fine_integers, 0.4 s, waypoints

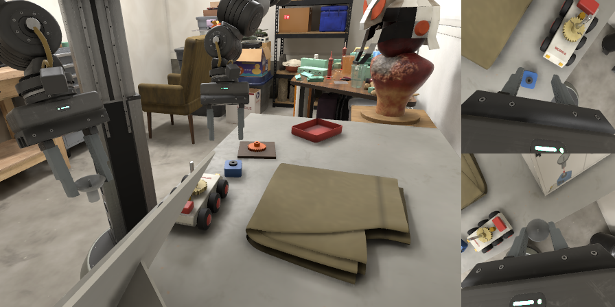R 653 -190 160, 33 12 -94, 32 -95 0, 42. L 528 127 116, 30 -19 -93, -54 -84 0, 57. Base. Camera 1083 -215 373, -76 49 -42, 55 84 -3
65330,-18994,15980,-29921,-4915,-5462,4159,52787,12701,11616,28699,-8434,5278,5708,0,0,0

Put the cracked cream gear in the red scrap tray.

65357,-19041,15950,-29914,-4912,-5457,3178,56334,4329,13939,29484,-6794,5071,5708,-22,0,1
